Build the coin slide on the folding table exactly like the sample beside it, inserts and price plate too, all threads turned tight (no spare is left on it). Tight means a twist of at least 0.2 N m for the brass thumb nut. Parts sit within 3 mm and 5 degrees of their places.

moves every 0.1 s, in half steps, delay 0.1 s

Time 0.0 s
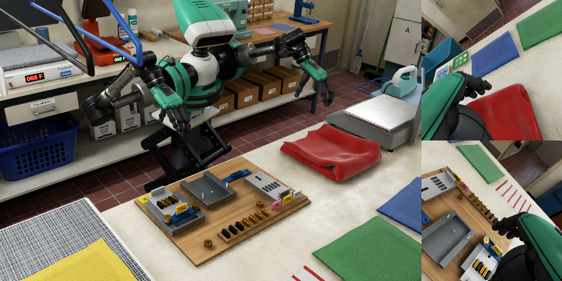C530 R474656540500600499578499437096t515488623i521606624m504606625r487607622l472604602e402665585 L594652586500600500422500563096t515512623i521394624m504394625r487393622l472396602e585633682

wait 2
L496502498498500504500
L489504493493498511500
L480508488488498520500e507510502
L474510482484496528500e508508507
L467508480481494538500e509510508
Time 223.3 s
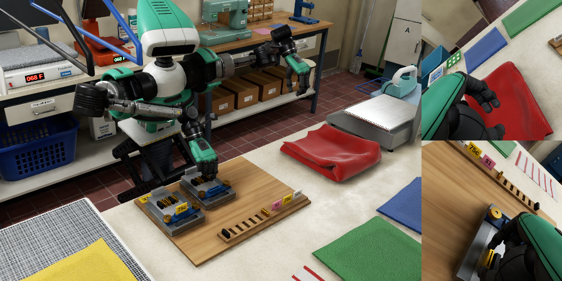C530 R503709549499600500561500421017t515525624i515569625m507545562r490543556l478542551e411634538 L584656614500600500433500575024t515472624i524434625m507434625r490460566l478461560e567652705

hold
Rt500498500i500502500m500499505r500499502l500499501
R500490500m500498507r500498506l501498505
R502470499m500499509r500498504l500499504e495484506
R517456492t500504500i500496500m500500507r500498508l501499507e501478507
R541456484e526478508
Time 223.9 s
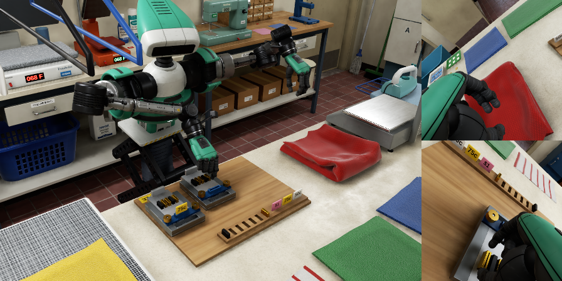C530 R504704548499600500561500421018t515523624i515571625m507543572r490541562l478540556e411631539 L584656613500600500433500575024t515472624i524434625m507434625r490460566l478461560e567652705

R565470472i500496500e545486503
R585484462t500503500i500496500e568494503
R594496457i500496500e576500504
R598500457t500503500i500496500e585506508
R598500457t500503500e584512510
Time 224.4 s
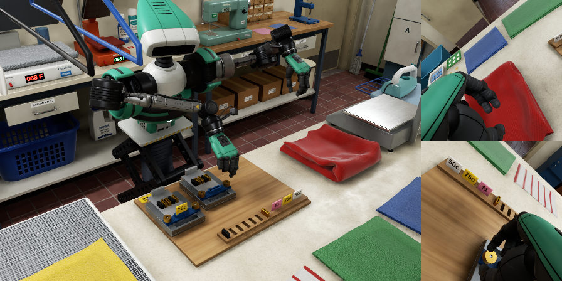C530 R522700540499600500561501421011t515528624i515565625m507543574r490540566l479539560e424630540 L585656613500600500433500575024t515472624i524434625m507434625r490460566l478461560e567652705

R598500457t500502500i500497499e581518513
R598500457500498497500t500506499i501492498m500500498r500501498l500500498e585522518
R598502454t500499500i500501500m500500501r500501500l500499500
R597502455t500503499i500497499m499500500r500500499l500500499
R595502456t499498501i499504501m499500501r500500501l500500501
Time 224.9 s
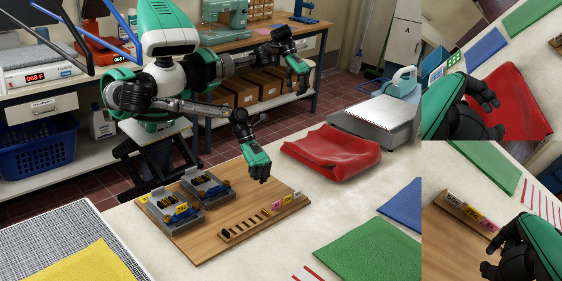C530 R548700529499600501562501421005t515532624i516560624m507543574r490541565l479539559e445634544 L584656614500600500433500575024t515472624i524434625m507434625r490460566l478461560e567652705

R589500461t500499501
R575500467r500500501
R556500474
R535500483
R517500489
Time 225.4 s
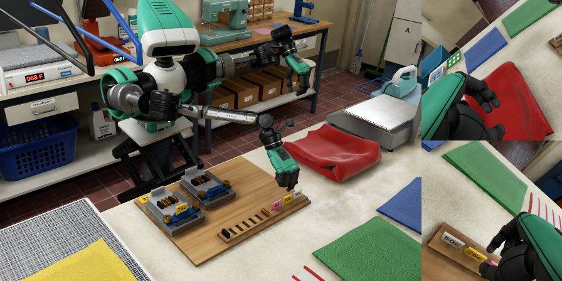C530 R567700521499600501562501421007t515531624i515562625m506543574r490540566l479539560e467646555 L585656614500600500433500575024t515472624i524434625m507434625r490460566l478461560e567652705

R506500495
hold
hold
R500512497
R502524496
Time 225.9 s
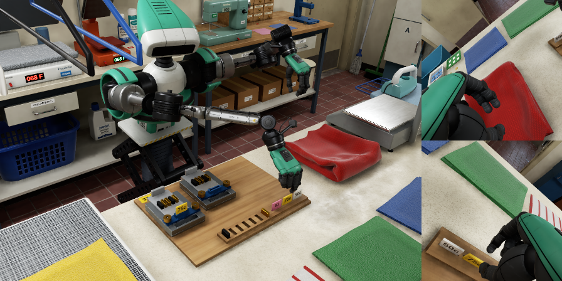C530 R568701520500600500562500421007t515531624i515562625m506543574r490540566l479539560e468647556 L584656614500600500433500575024t515472624i524434625m507434625r490460566l478461560e567652705

R503534498
R502534499499498498500t500502500i500499500e504508499
R502532499t500505499i500497499r500500499l500500499
R499526498t500501500i500499500r500499500l501500500
R498514501t500503499i500498500r500500499
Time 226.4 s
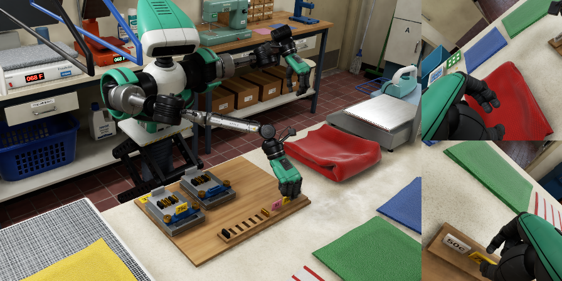C530 R569709520500600500563500422003t515534624i516560625m506543574r490540566l478539559e469650556 L585656614500600500433500575024t515472624i524434625m507434625r490460566l478461560e567652705

Rt501507498i501495498m500500498r500500498l500500498
R500500500t500499500i500501500m500500501r500500501l499500500
R500500500t500499501i500501501m500500501r500500501l500500501
Rt499500502i499501502
Rt500503501i500498501
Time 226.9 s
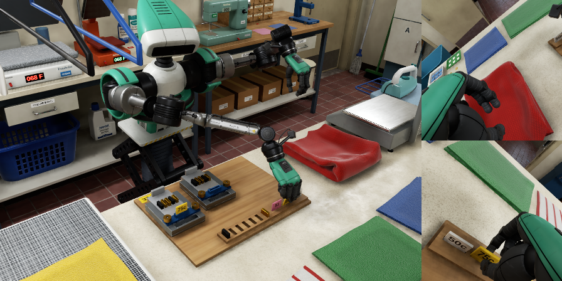C530 R569710520500600500563500422001t515535624i516560625m506543574r490540566l479539560e469651556 L585656614500600500433500575024t515472624i524434625m507434625r490460566l478461560e567652705

Rt500505500i501495500
Rt500506500i501494500
Rt500505500i501494500
Rt500503499i500497499
Rt500506497i501493497m500500499r500500499l500500499
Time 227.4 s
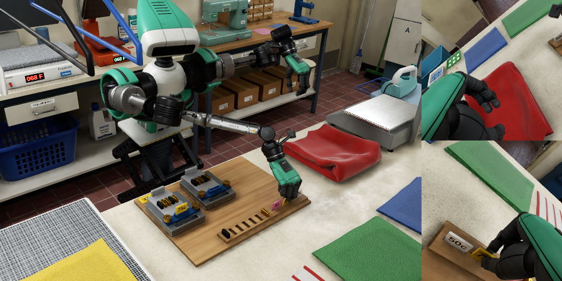C530 R569710520500600500563500422000t515540625i516555627m506543574r490540566l479539560e469651556 L584656614500600500433500575024t515472624i524434625m507434625r490460566l478461560e567652705

Rt501511495i502489495m500500497r500500497l500500497
Rt501515495l501500497
Rm500500497r500500497
Rt501512496m500500497r500500497l501501498
Ri501488495m500500497r500500497l500500498
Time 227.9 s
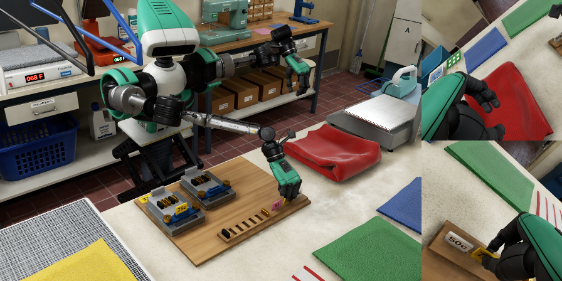C530 R569710520500600500563500422000t515541624i517555626m506543570r490540562l479540556e469651556 L584656614500600500433500575024t515472624i524434625m507434625r490460566l478461560e567652705

hold
Rm501500497r500500497l500500498
R500494500
R500478500m500500497r500501497l500501498
R498456501
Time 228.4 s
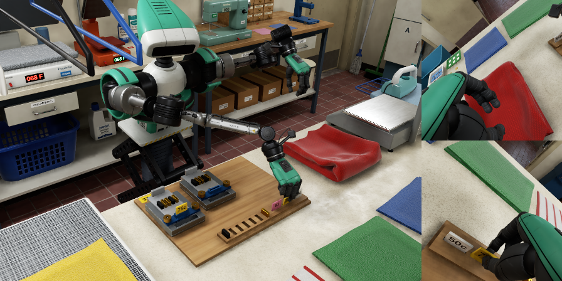C530 R569708520500600500563500422000t515541624i516555625m507543566r490540558l479540553e469650556 L585656613500600500433500575024t515472624i524434625m507434625r490460566l478461560e567652705

R488438501m500501497l500501498
R477432503r499501499
R449446507500502500500
R420468511500504500500e418444450
R395486515499506498500m500501499r500502499l500501500e397444449 Le500498500
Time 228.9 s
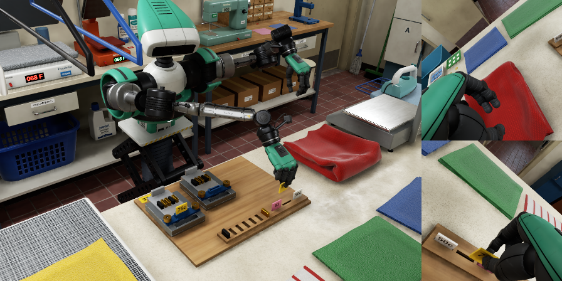C530 R562696521501600499562499421000t515541624i516555625m507545563r490541557l478541551e463643552 L585656614500600500433500575024t515472624i524434625m507434625r490460566l478461560e567652705

R387494517499506498500e392452455
R385500518500506500500e392468462
R387498517500506500500e398472473
R388500519498506501500
R388502519498506501500
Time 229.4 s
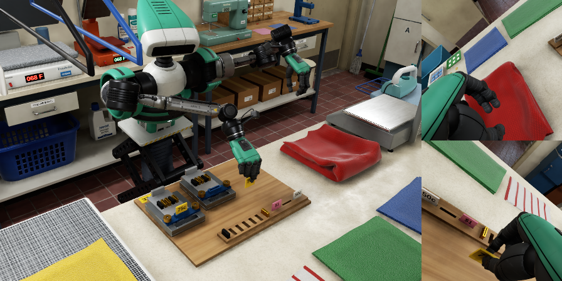C530 R531694525502600497557496418000t515541624i516555625m507546562r490543556l478542551e431630540 L584656614500600500433500575024t515472624i524434625m507434625r490460566l478461560e567651706

R390502518
R395502515500504500500
R422510510
R451520508501502502500e460506501
R478518504
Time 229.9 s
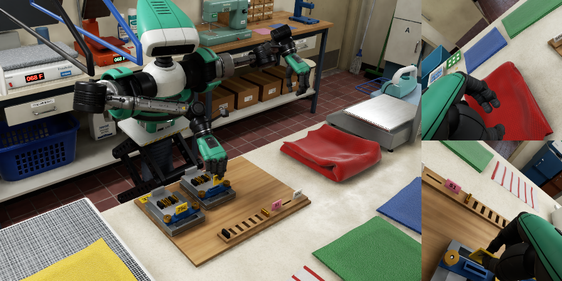C530 R509696528503600496555495416000t515541624i516555625m507546562r490543556l478542551e410632538 L584656614500600500433500575024t515472624i524434625m507434625r490460566l478461560e567651706

hold
hold
hold
R498500504493498501500
R498504507488494497500
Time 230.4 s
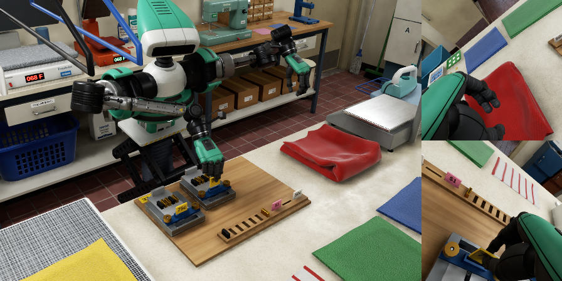C530 R508697528502600495555494417000t515541624i516555625m507546562r490543556l478542551e409632539 L584656614500600500433500575024t515472624i524434625m507434625r490460566l478461560e567651706

R499506506490494497500
R498508501
R499508496
R498508494
R499508496
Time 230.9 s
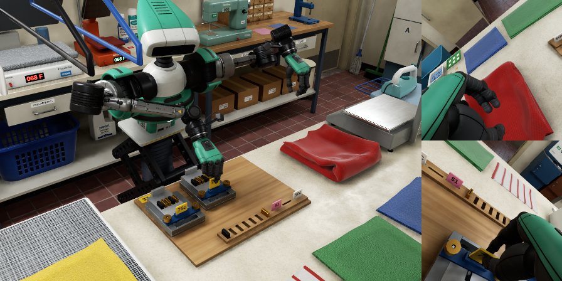C530 R508699528504600491557490418000t515541624i516555625m507546562r490543556l478542551e409633538 L584656614500600500433500575024t515472624i524434625m507434625r490460566l478461560e567651706

R500508500
R501512502
R500514503
hold
hold
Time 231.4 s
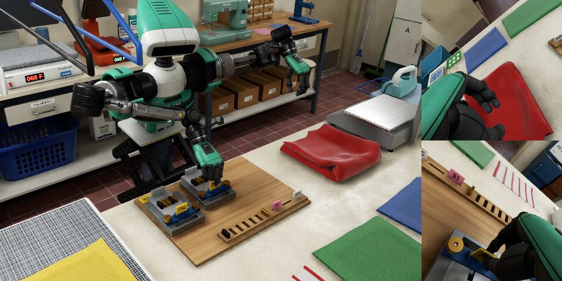C530 R508702528504600491557491418000t515541624i516555625m507546562r490543556l478542551e409634538 L585656614500600500433500575024t515472624i524434625m507434625r490460566l478461560e567651706

hold
Rt502508497i502491497
R500500500t501503499i501497499
Rt500499500i500501500
Ri499501500
Rt500498500i499501500
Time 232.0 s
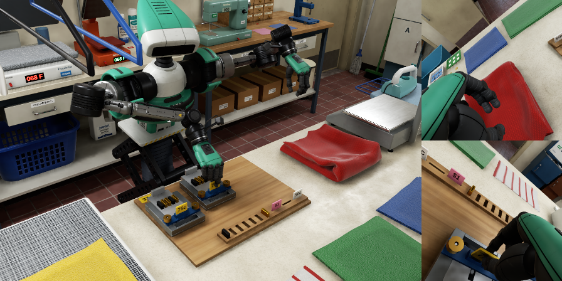C530 R508702528504600491557490418000t515540624i516557626m507546562r490543556l478542551e409634538 L584656614500600500433500575024t515472624i524434625m507434625r490460566l478461560e567651706

Rt500498500i500502500
Rt500493500i499506500m500500502r500499501l500499501
Rt500492500i499507500m500497504r500499502l500500503
Ri499504500m500499504r500498506l500499504
Rm499499507r500499504l501498506
